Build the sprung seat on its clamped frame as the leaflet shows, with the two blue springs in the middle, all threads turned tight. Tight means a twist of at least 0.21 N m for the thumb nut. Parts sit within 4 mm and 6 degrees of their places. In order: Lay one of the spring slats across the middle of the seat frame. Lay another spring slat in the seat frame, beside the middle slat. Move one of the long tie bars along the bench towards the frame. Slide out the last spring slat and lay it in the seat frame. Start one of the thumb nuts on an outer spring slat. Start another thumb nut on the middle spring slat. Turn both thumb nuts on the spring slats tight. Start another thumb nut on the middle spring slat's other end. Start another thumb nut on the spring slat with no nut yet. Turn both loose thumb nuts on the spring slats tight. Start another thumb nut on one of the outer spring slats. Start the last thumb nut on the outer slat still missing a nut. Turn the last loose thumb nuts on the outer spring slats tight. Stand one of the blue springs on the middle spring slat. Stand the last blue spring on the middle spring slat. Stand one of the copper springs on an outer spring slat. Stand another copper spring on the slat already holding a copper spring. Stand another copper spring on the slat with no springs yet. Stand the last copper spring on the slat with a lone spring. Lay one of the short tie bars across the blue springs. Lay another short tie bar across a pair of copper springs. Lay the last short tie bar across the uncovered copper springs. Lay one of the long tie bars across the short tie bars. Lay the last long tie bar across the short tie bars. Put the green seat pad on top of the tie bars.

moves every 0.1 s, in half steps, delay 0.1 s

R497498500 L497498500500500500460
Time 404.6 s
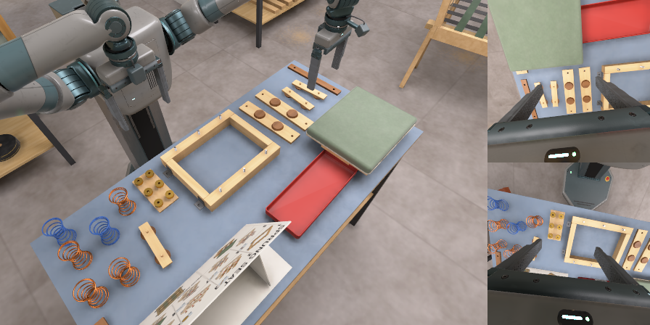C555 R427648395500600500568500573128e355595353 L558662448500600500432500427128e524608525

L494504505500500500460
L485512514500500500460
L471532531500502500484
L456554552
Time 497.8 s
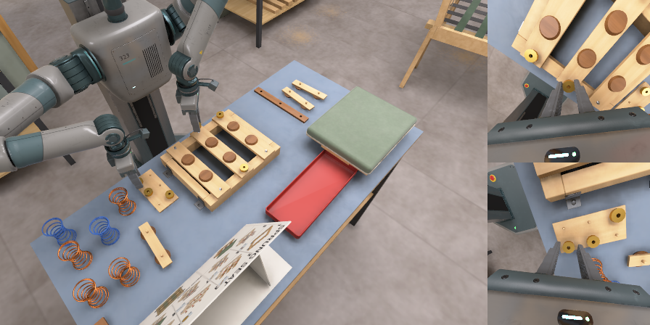C555 R399724387500600500538500407041e324639354 L449707436500600501501501400027e485584490

R500508503498500499473
hold
hold
hold
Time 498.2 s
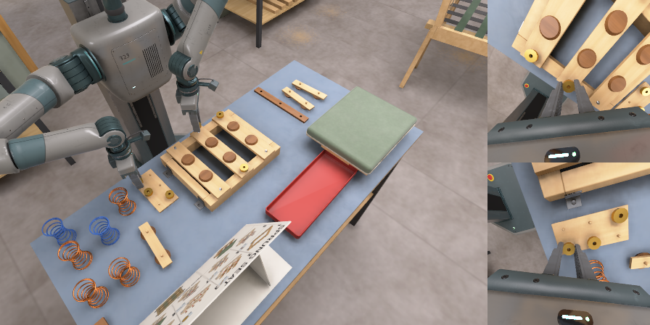C555 R399725387500600499538499407027e324640353 L449707436500600501501501400027e485584490

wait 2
R500496503
R500484503
R500468503
R503450502500496500500e495472507
R509436501500490500500
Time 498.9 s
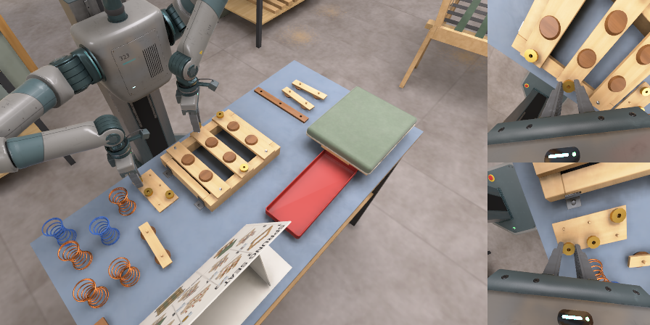C555 R400722387500600499538499408027e324638354 L449707436500600501501501400027e485584490

R528422498500474500500
R552414492500452500500
R588412486502420501500
R617416480499392502500e606456499
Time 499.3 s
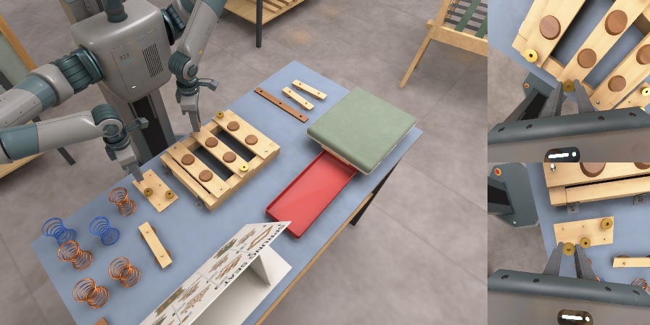C555 R406709386500600500558500418027e328631355 L449707436500600501501501400027e485584490

R638428477499374502500e628464499
R647442476498364499500e636484501
R648454477500362500500e635506500
R645464478501362498500e633516503
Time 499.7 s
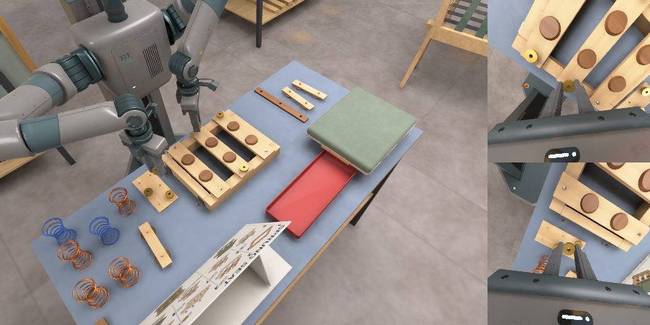C555 R429699382499600500597501476027e349627355 L449707436500600501501501400027e485584490

R644474476500364497500e632518510
R644480476500364497500e631520516
R642492475498366499500e630528521
R639506476498368499500e631532526
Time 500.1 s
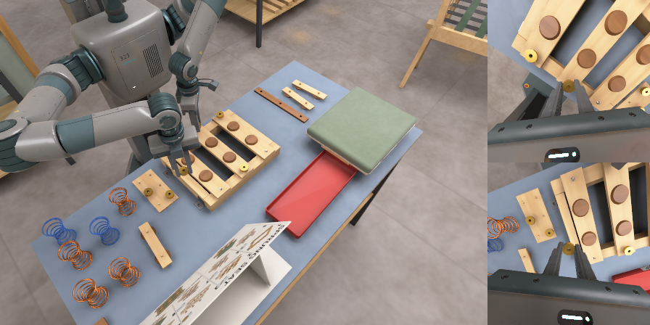C555 R451695378499600501588500548027e370630357 L449707436500600501501501400027e485584490

R628524478497380498500
R607544480497400498500
R578554486497426498500
R547556492497452498500
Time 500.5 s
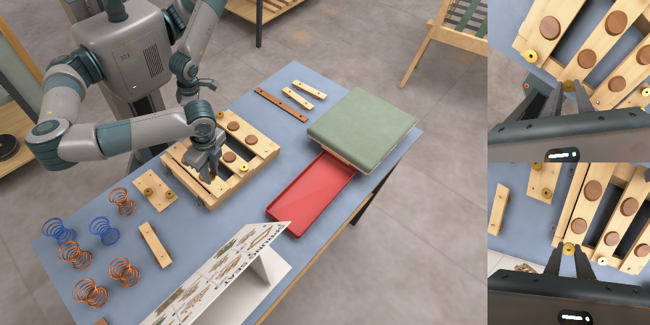C555 R470701374499600501546500589027e386636361 L450707436500600501501501400027e485584490

R523544494
R508528499
R503512500501496498500
hold
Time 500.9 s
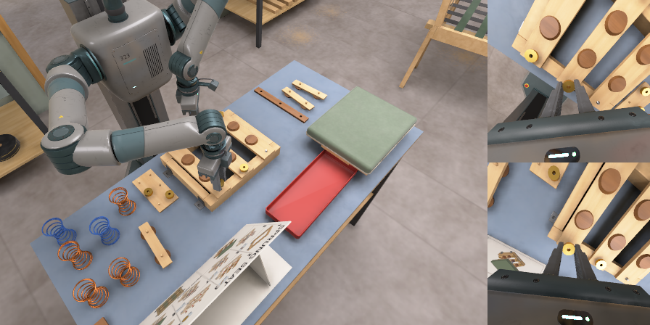C555 R473707374500600500536500593027e389640361 L449707436500600501501501400027e485584490

hold
hold
R497504500 L499506502
R497512500 L499514502
R496520499 L499522502
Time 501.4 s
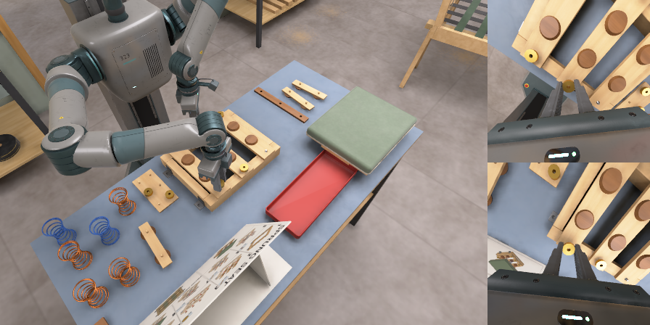C555 R473707374500600501536500593027e389641361 L449707436500600501501501400027e485585490

R497522500 L499524502
R497522500 L500524503
R499518502 L499520504497500500500
R499512502 L499514504
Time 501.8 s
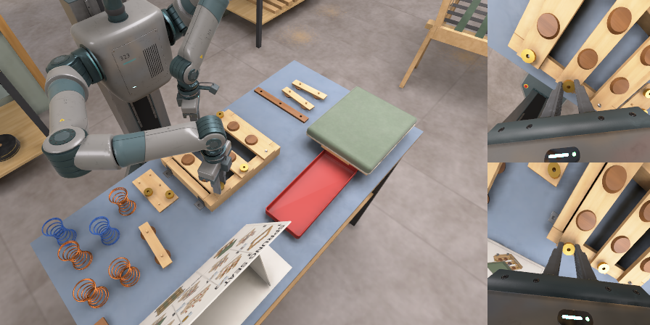C555 R473711373500600501536500593027e389643360 L449711436500600501501501400027e485586487

R500504503498508499500 L499506502498508499500
R499502502498546499500 L499502502500546500500
R499502502500592500500e505490503 L499502502500592500500e550542499
R499502502500626500500 L499502502500628500500
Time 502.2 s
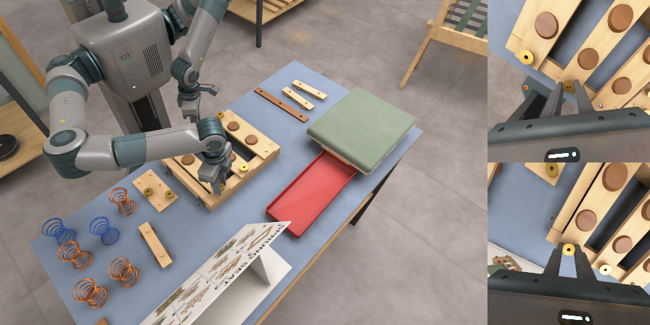C555 R473712373500600500546500589027e388643360 L449712436500600500490500401027e488588487

R499502502500644500500 L499502502500644500500e569564500
R499502502500650500500 L499502502500650500500
R499502502500652500500 L499502502500652500500e563566498
R499502502500654500500 L499502502500652500500
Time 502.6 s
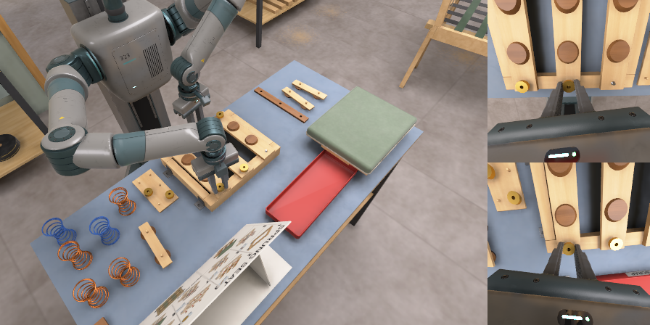C555 R473712373500600500595500532027e388640361 L449712436500600500424500435027e498598488

R499502502500654500500 L499502502500652500500e549564496
R499502502500654500500e507482507 L499502502500654500500
R499502502500654500500 L499502502500654500500
R499502502500654500500 L499502502500654500500e538560495
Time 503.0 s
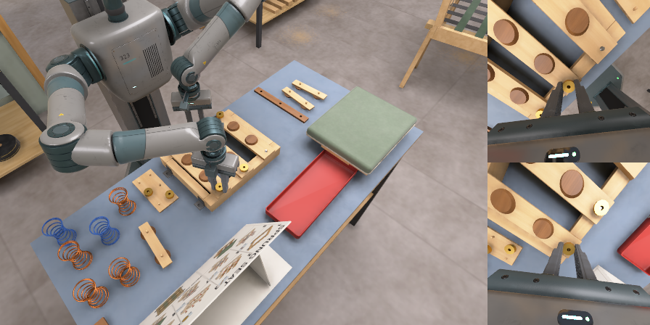C555 R473712373500600500587500451027e389637361 L449712436500600500401500513027e505607487

R499502502500656500500 L499502502500656500500
R499502502500658500500 L499502502500658500500e531556495
R499502502500660500500 L499502502500660500500
R499500502500660500500e506474512 L499502502500662500500e525552496
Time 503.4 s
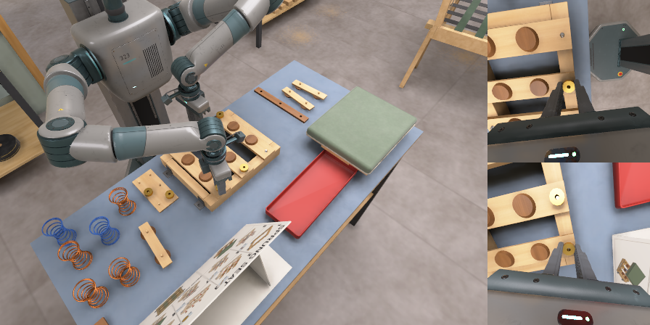C555 R473712373500600500521500402027e389633362 L450712436500600500444500583027e510615487

R499500502500662500500 L499502502500662500500
R499500502500662500500 L499502502498662499500e521550495
R499500502500660500500 L499500502500660500500
R499500502500660500500 L499500502500660500500e518546495
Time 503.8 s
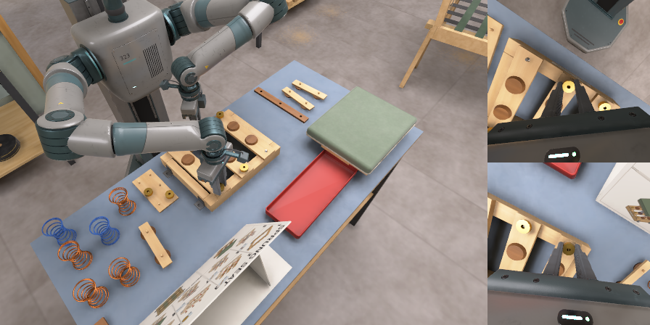C555 R473712373500600500438500422027e390629364 L450712436500600500528500596027e514622486

R499500502500660500500 L499500502500662500500
R499500502500660500500 L499500502500662500500e515542496
R499498502498660499500 L499500502500662500500
R499498502498632499500e510472517 L499500502500634500500
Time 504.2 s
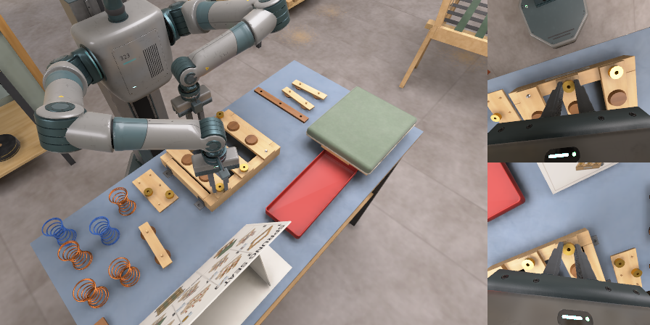C555 R473712373500600500400500498027e390624366 L449712436500600500592500539027e516629485

R499498502500586500500 L499500502500588500500
R499498502500542500500
hold
hold
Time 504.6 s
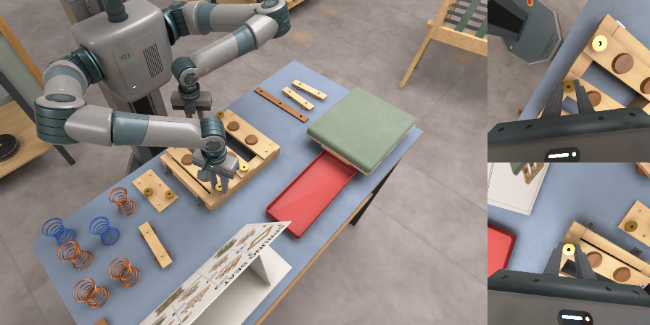C555 R473712373500600500410500544027e391621368 L449712436500600500600500492027e517632485

hold
R499498502498500499514 L499500502500500500514
hold
hold
